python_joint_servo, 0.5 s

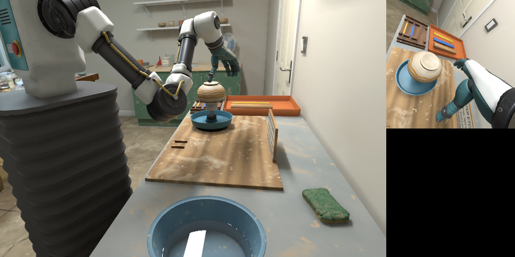R joints 20 32 122 31 -101 16, 470 -333 244, -1 0 -100, 100 1 -1, 96, tips 15 -27 114, 21 121 115, 4 122 115, -12 122 112, -29 117 93. Torso joints 449. Base. Camera -349 -858 412, 72 60 -36, 62 -78 -5
arm.servo_j([0.357, 0.559, 2.127, 0.549, -1.768, 0.278])
arm.gripper.move(0.096)
arm.move_thumb(0.015, -0.027, 0.114)
arm.move_index(0.021, 0.121, 0.115)
arm.move_middle(0.004, 0.122, 0.115)
arm.move_ring(-0.012, 0.122, 0.112)
arm.move_little(-0.029, 0.117, 0.093)
torso.move(0.449)
base.move(0.000, 0.000, 0.000)

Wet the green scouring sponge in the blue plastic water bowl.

arm.servo_j([0.302, 0.598, 2.136, 0.478, -1.763, 0.381])
arm.move_index(0.021, 0.120, 0.114)
arm.move_little(-0.029, 0.118, 0.092)
